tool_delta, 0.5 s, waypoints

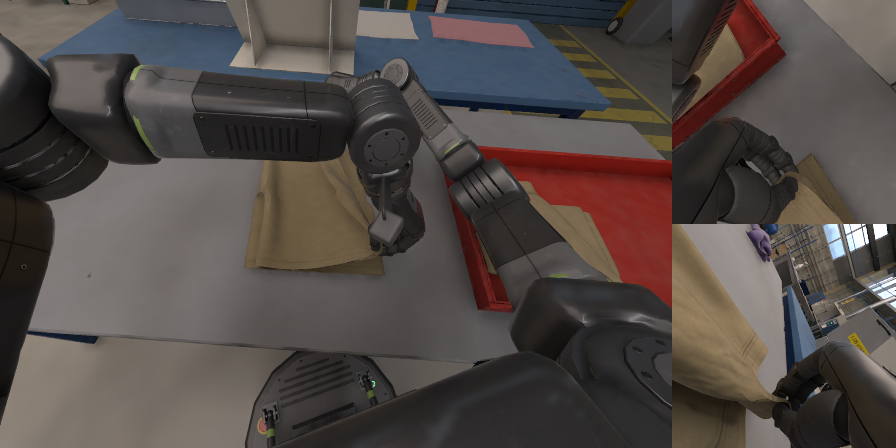R -7 394 630, -28 83 49, -93 -35 5, 0, tips 15 47 121, 22 60 126, 4 58 125, -13 52 122, -27 54 109. L 85 367 196, -32 95 2, -95 -32 5, 0, tips 19 -49 120, 23 -61 126, 4 -60 125, -12 -55 122, -28 -56 109. Base. Head -17 49. Camera 460, 4 84 54, 100 -4 0

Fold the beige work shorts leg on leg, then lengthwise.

R514479524496500502500t502505498i499489496m500496498r500501500l500500500 L499467551494500500500t501478488i497520492m500510496r500500500l500500500 B500500500 E500500
